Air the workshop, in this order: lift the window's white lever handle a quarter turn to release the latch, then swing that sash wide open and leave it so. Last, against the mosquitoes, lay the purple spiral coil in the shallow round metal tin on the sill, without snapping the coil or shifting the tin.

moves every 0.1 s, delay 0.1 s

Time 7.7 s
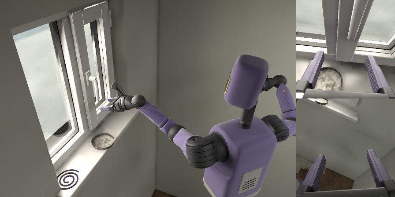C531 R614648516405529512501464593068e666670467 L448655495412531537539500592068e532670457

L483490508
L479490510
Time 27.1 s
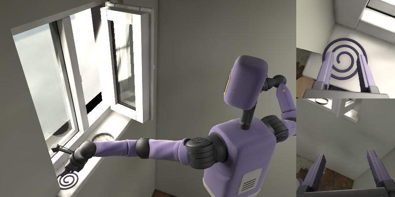C531 R613648516405530512501464593068e665670468 L412694427434574510516500599037e497668432

L502513501
L502519501500501500500
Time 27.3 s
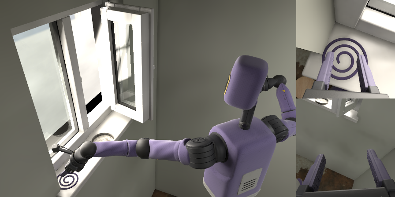C531 R613648516405530512501464593068e666670468 L412696427434574510516500599037e498669432

L502522501
L502520500
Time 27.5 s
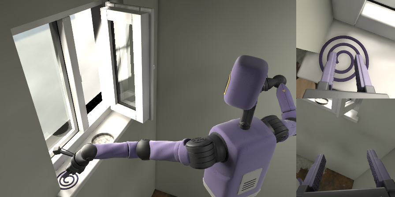C531 R613648516405530512501464593068e665670468 L412700428434574511517500599015e498671431

L502515499
L502509498
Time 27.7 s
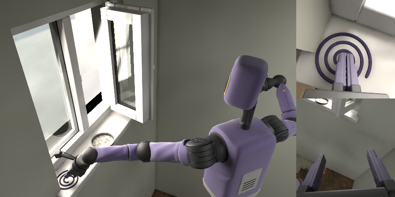C531 R613648516405530512501464593068e666670468 L412705428434574511517500599000e499672431

L501504499
L501501499
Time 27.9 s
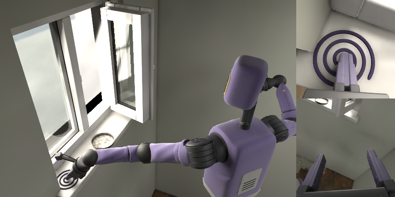C531 R613648516405530512501464593068e666670468 L412707428434574511517500599000e499673430

hold
hold
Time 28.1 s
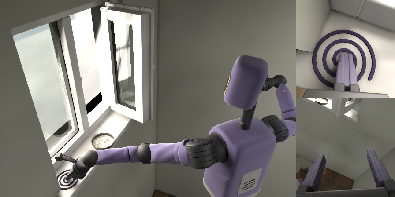C531 R613648516405530512501464593068e665670468 L412707428434574511517500599000e499673430

L502499499501500500510
hold
hold
